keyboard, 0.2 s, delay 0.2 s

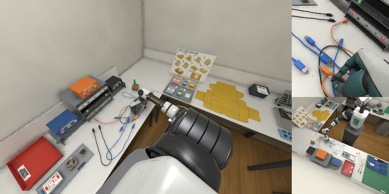R -91 696 447, -1 97 -26, -100 0 4, 0, tips 15 36 124, 16 57 126, 7 45 63, -10 43 56, -22 42 51. Base. Head -50 48. Camera 748, 0 75 67, 100 0 0

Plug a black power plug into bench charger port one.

> a8 r1 w2 e7
